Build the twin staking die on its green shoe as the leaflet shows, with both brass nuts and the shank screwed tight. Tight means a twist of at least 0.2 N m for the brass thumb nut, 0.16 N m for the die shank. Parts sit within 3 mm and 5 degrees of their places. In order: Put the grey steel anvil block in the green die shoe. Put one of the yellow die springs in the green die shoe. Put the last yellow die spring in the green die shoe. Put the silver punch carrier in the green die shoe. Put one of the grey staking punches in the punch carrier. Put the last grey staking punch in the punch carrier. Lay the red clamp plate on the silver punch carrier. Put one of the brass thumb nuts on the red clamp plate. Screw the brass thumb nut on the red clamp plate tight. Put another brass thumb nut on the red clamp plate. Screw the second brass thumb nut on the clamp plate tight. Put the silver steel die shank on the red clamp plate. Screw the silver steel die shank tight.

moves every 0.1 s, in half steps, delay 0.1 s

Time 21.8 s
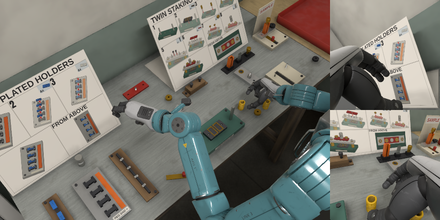C554 R569738430445583505508500600031t515515624i515578625m506544575e665716398 L467711394459584535584550479049t515485624i521421625m504421625e531708307

R482532509
R483526506t500504500i500496500e489498517
R486520503t500504500i500496500e490496525
R490514502t500504500i500496500e493496522
R494508500t500504500i500496500e496498512
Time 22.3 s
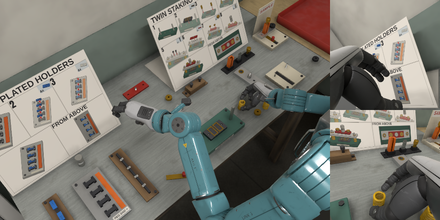C554 R565745432445583504508500600020t515523624i515571625m506544575e662716401 L467711394459584535584550479049t515485624i521421625m504421625e531708307

Rt500504500i500496500
Rt500504500i500496500
Rt500505500i500496500
Rt500505500i500496500
Rt500505500i500496500
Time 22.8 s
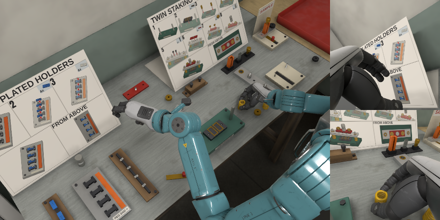C554 R564746432444583504508500600011t515529625i516566625m506544575e662715402 L467711394459584535584550479049t515485624i521421625m504421625e531708307

Rt500505500i500496500
Rt500503499i500497499m500500499
Rt500507498i501493498m500500497
Rt501511496i502489496
Rt501513496i502488496m500500497
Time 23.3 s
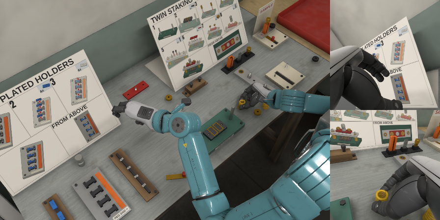C554 R564746432445583504508500600007t515531625i516564625m506544573e662715402 L467711394459584535584550479049t515485624i521421625m504421625e531708307

R500490500t501513496i501487496m500500497
R499470498t501513496m500500497
R493446492500496500500m500500497
R483426478500490500500t501514496i502487496m500500497e476498515
R472414465499484498500m500500497e463492537
